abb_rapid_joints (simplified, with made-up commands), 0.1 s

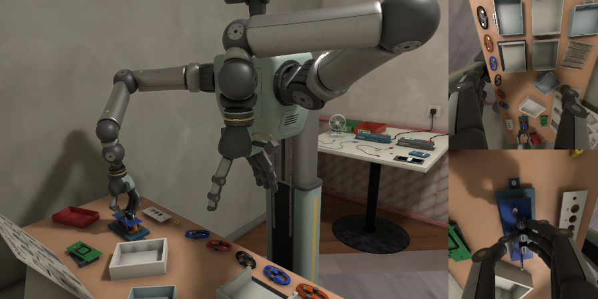R joints 93 48 -121 104 -64 -2 -44, 465 -290 78, -6 -1 -100, -99 -14 6, 13, tips 0 -17 144, 23 14 146, 0 14 147, -23 14 146. L joints 142 60 -127 127 -84 23 -30, 414 323 349, 1 1 -100, 100 0 1, 126, tips 0 76 145, 23 -74 147, 0 -74 147, -23 -74 147. Torso joints 814. Base. Camera 812 806 645, -57 -77 -30, -79 61 -5
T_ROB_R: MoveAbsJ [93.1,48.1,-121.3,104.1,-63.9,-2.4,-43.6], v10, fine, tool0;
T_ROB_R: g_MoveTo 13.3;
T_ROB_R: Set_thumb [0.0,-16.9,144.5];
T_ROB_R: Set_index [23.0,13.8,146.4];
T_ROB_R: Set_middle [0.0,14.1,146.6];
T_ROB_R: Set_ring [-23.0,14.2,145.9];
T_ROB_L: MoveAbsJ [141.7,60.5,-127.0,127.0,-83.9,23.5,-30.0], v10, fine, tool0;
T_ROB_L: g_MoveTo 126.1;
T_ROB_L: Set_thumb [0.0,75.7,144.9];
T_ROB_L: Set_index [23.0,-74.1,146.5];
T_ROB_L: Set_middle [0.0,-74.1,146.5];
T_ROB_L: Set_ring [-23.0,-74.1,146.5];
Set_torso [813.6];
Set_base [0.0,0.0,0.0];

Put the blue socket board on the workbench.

T_ROB_R: g_MoveTo 0.1;
T_ROB_R: Set_thumb [0.0,2.4,134.9];
T_ROB_R: Set_index [23.0,4.3,141.7];
T_ROB_R: Set_middle [0.0,4.6,141.9];
T_ROB_R: Set_ring [-23.0,5.6,142.5];
Set_base [0.1,0.1,0.0];
